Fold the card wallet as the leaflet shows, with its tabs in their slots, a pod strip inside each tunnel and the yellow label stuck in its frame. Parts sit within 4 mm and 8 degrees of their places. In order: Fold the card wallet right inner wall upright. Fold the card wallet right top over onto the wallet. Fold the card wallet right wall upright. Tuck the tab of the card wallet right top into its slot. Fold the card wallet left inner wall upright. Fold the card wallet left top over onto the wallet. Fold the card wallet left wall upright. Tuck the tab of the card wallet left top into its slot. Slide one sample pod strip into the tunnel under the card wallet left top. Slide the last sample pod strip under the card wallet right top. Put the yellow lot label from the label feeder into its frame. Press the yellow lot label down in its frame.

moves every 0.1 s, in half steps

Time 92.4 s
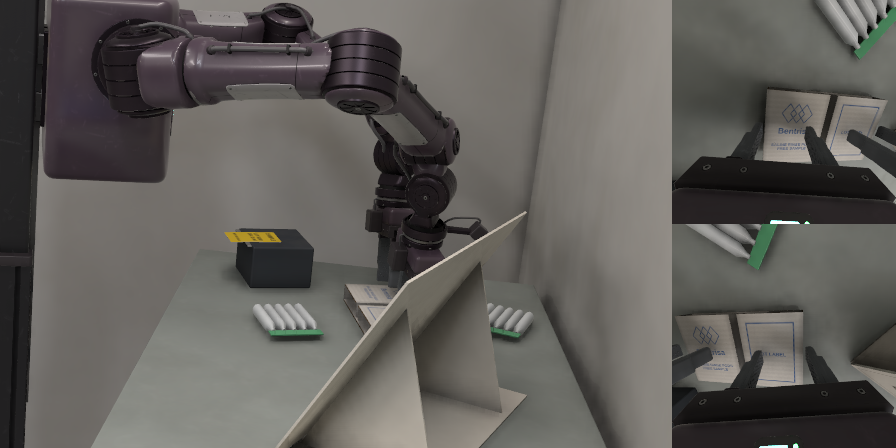C515 R545644665497599516525516404061e512541596 L539642701503599483524483404060e481547757

R452466485501452494540 L497474503484456506500
R439480483502436490534 L503494503477438512460e487524534
R433490483505426489500 L507502503473430516460
R429492483505422489500e483500461 L507504503471428520460
R427492482505422489500e483500466 L507504503471428524500
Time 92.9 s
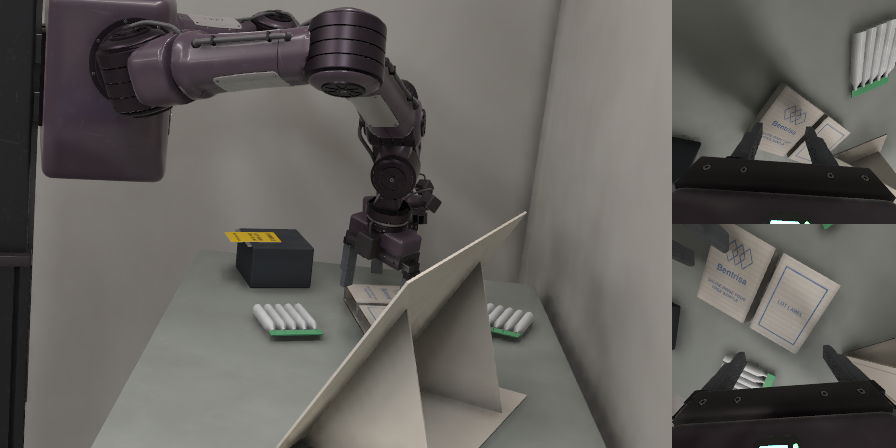C515 R529638660496599517576514436110e506536586 L540639702505594465573472437060e476554767

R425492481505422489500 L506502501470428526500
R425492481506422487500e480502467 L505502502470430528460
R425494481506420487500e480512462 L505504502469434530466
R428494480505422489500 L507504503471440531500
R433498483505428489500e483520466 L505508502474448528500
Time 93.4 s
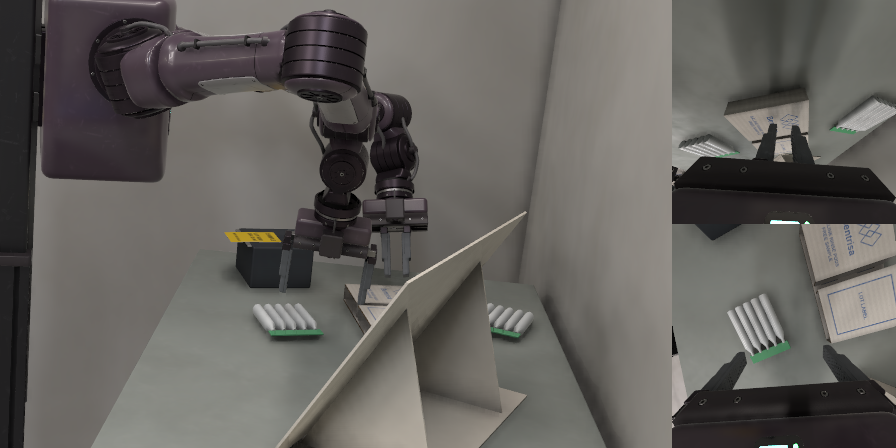C515 R509636655494598518600505506110e500536576 L542640702510583445599489501020e470566774

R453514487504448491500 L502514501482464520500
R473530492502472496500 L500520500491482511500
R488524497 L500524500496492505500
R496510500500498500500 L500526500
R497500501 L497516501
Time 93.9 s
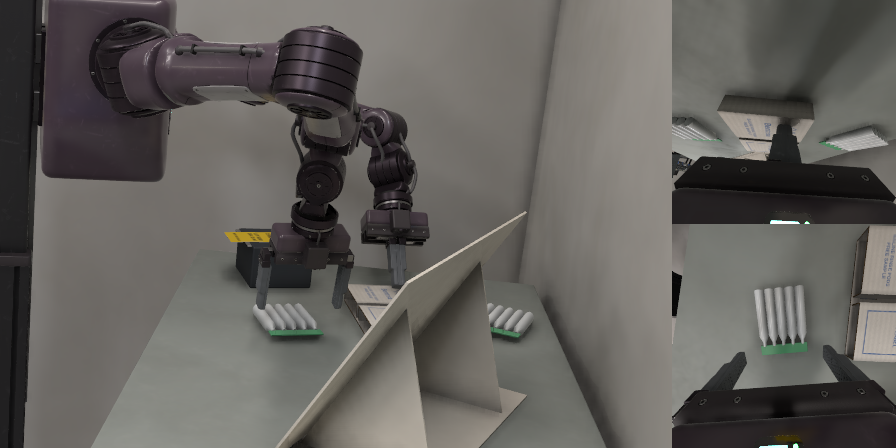C515 R502640653494598519595500532110e499541573 L543645702512578439598500520000e468572775

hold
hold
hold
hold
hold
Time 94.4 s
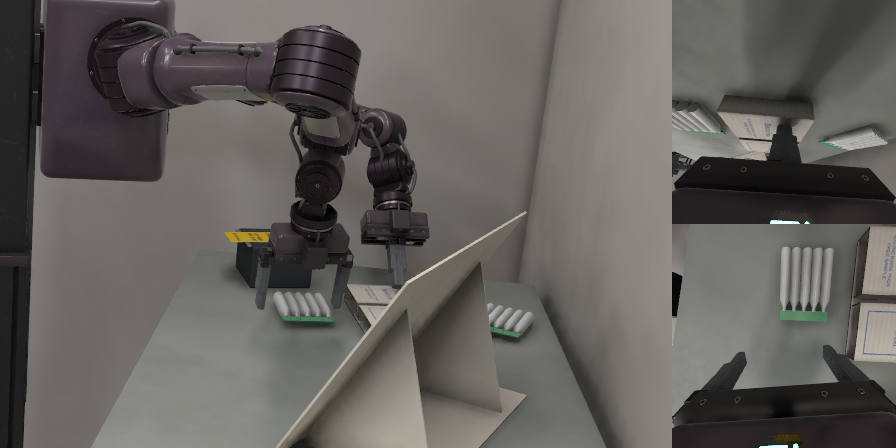C515 R502640653494598519595500531110e499541573 L543645702513578439598500520000e468572775

hold
R509482544500512500500
R516472580500522500500
R514494566500518500500
R506520531500508500500
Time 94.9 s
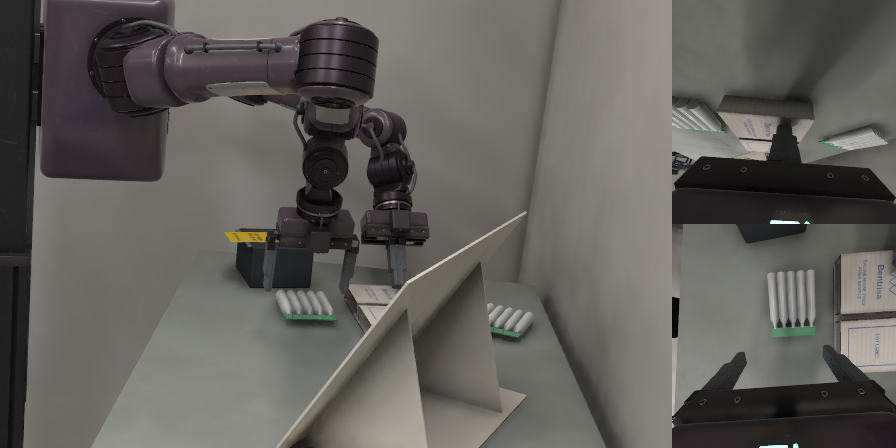C515 R504638665496598519598500521110e506539583 L543645702512578439598500520000e468572775

R500520509
hold
hold
hold
hold
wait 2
